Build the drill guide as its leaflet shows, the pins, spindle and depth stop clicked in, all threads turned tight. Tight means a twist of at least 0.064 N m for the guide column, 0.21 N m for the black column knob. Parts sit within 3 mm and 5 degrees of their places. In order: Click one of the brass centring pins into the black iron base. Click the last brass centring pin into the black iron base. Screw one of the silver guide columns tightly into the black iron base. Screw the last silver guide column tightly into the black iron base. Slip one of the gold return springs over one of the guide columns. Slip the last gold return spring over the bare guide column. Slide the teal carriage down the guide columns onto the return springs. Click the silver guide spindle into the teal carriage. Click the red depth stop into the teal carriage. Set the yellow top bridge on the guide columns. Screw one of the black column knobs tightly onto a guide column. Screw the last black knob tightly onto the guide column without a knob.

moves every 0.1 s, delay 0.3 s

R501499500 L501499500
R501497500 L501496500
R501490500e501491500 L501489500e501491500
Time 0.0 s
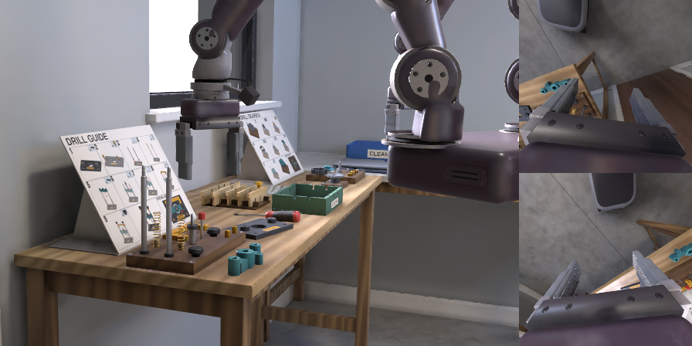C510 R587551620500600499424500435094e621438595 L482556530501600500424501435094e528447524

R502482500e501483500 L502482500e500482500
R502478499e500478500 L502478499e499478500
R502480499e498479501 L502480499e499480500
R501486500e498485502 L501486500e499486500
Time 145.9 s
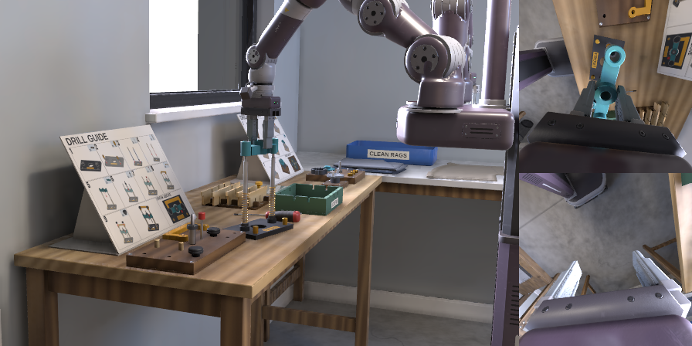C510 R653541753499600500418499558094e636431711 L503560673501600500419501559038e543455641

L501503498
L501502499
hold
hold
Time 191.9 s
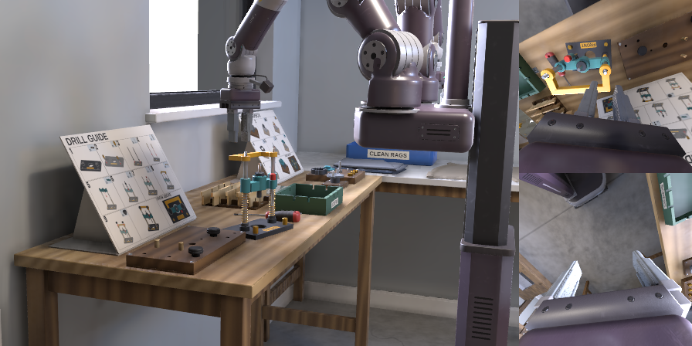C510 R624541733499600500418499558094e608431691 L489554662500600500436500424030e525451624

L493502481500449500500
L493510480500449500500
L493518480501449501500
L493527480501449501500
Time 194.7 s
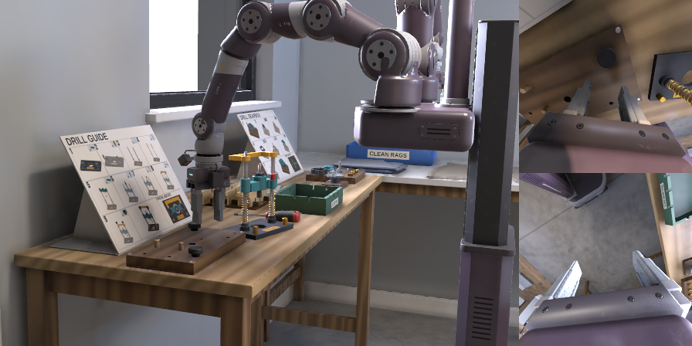C510 R624541733499600500418499558094e608431691 L470601638500600499580500559050e501485620

L496499504
hold
L500499499501500500500
hold
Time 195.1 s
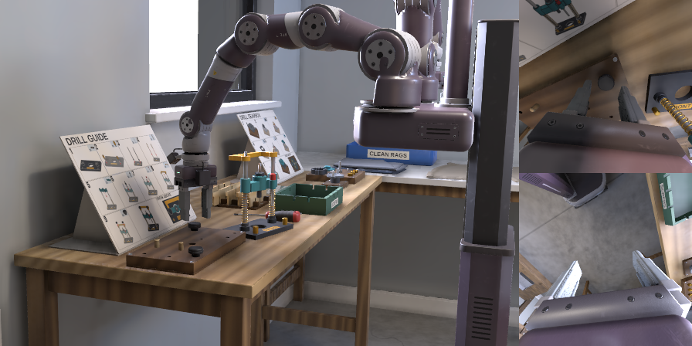C510 R624541733499600500418499558094e608431691 L464601645500600499582500558050e501489622

hold
L500503499
L500508500
L501513500
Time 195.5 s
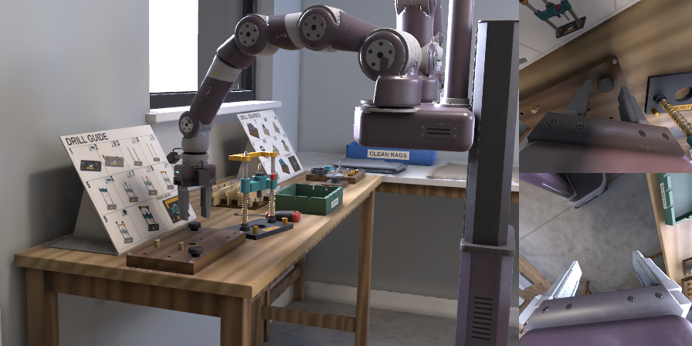C510 R624541733499600500418499558094e608431691 L464601645500600500582500558050e501489621

L500515500
L501512499
L500506499
L501502499
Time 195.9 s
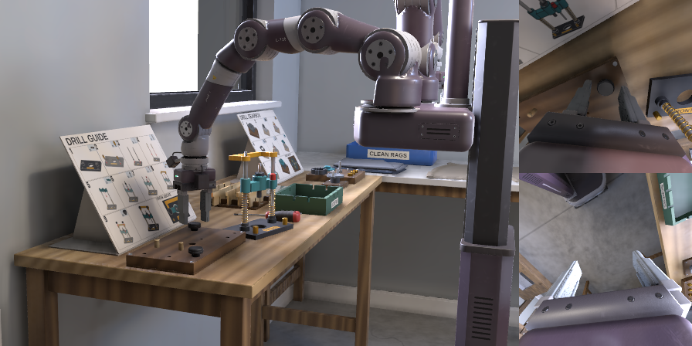C510 R624541733499600500418499558094e608431691 L464605645500600500582500558050e500494622

hold
L501499498500500501460
L500499498500500501460
L500499499500500500460
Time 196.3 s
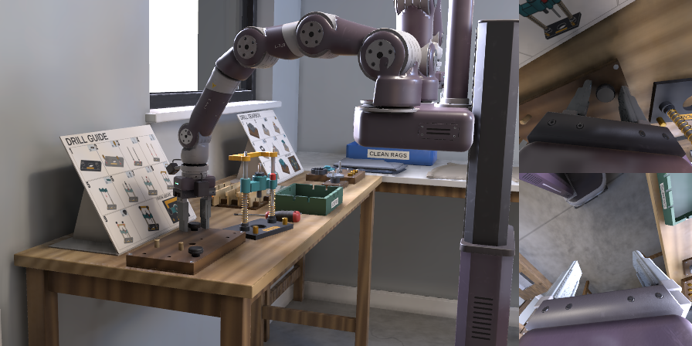C510 R624541733499600500418499558094e608431691 L463608645500600500582500558050e500496622

L500499499500500500490
L501499499500500500490
L501497499500500500490
L501494499
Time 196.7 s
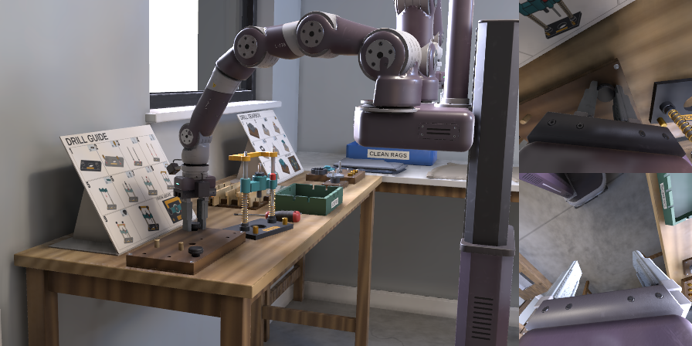C510 R624541733499600500418499558094e608431691 L463608645500600500582500558031e500496622

L501491499
L501489499
L500489499
L500490499
